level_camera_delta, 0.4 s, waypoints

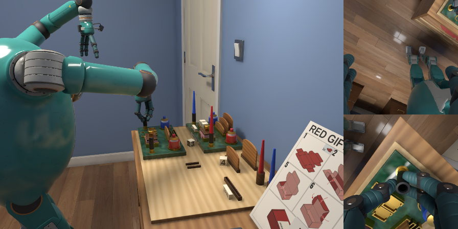R -141 423 1261, 0 100 0, 60 0 80, 6, tips 0 -12 144, 12 11 145, -12 11 145. L -392 124 1352, 0 100 -1, 62 -1 -78, 126, tips 0 75 145, 12 -74 147, -12 -74 147. Base. Camera 507, -1 31 95, 100 3 0

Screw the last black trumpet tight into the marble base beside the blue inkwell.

R500498501501511500494t500523487i500485493m500481491 L500500500 B500500500
